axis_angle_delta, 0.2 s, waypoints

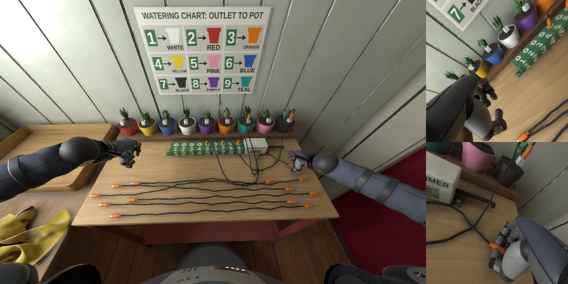R 501 -383 3, 5 7 -100, 94 -35 2, 1, tips 18 34 107, 18 57 109, 7 44 66, -10 42 59, -22 41 53. L 456 307 125, 4 5 -100, -99 13 -3, 10, tips 18 -29 107, 18 -64 108, 6 -43 74, -10 -40 66, -22 -39 60. Base. Head 0 48. Camera 129 0 592, 67 0 -74, 0 -100 0

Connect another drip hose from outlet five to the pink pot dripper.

right position: -0.1 0.0 -0.1; rotation: 0.58 -0.81 -0.07 0.4; gripper: 0.3; thumb: 0.0 -0.2 0.0; index: 0.0 0.2 0.0; middle: 0.0 0.0 -0.1; ring: 0.0 0.0 -0.1; little: 0.0 0.0 0.0
left position: -1.9 4.3 -1.7; rotation: 0.88 0.00 0.47 8.5; gripper: 1.0; thumb: 0.2 0.1 0.0; index: 0.1 0.0 0.0; middle: 0.0 0.0 -0.1; ring: 0.0 0.0 0.0; little: 0.0 0.0 0.0
base: 0.0 0.0 0.0
